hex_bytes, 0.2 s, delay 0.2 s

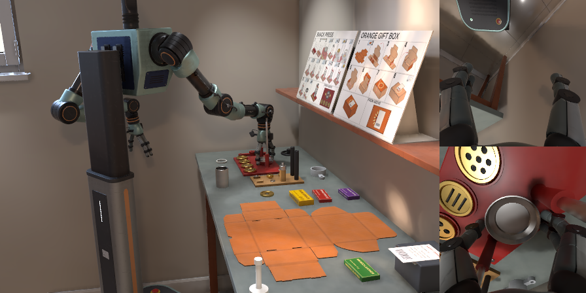R 190 614 2093, 0 100 -1, 61 1 79, 92, tips 0 -55 146, 12 54 146, -12 54 147. L -415 565 2148, 9 99 10, -72 0 69, 126, tips 0 75 145, 12 -74 147, -12 -74 147. Base. Camera 645, -1 25 97, 100 4 0

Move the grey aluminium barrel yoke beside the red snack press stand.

83372D6FD78D79C88B5C28008008008007E67FF8007F0800800800800800800800000800800800800800800800800800800800800
